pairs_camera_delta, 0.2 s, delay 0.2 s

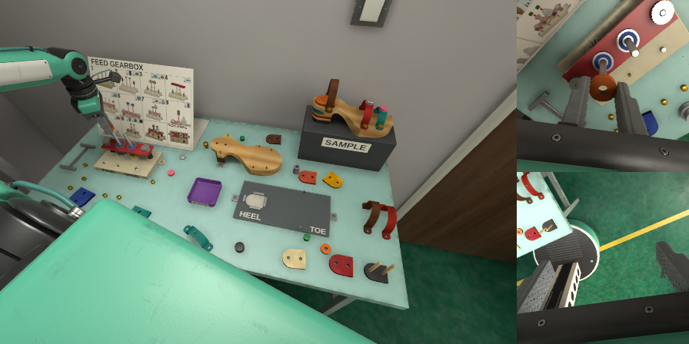R 569 -18 188, 0 62 79, 89 36 -28, 110. L -488 -147 762, 0 61 79, 42 72 -55, 27. Base. Head 27 52. Camera 660, 0 -61 -79

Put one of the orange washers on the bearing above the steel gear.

R: position x=+0 y=+0 z=+0 | L: position x=+1 y=+3 z=+4 grip=-27 | base forward=+0 left=+0 turn_left=+0.0 | head pan=-0.1 tilt=+0.0
